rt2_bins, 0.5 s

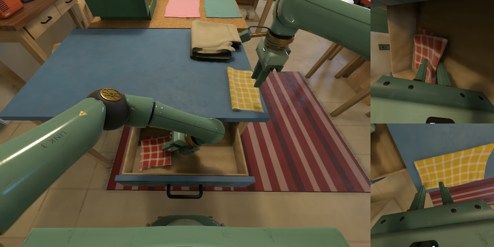R 592 -249 892, 0 1 -100, 100 -6 0, 34. L 419 68 693, 0 72 -69, 0 -69 -72, 24. Base. Head 0 57. Camera 194 0 1230, 54 0 -84, 0 -100 0

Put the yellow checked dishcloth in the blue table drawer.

0 128 128 128 128 128 128 177 128 110 134 126 128 128 199 128 128 128 128 128
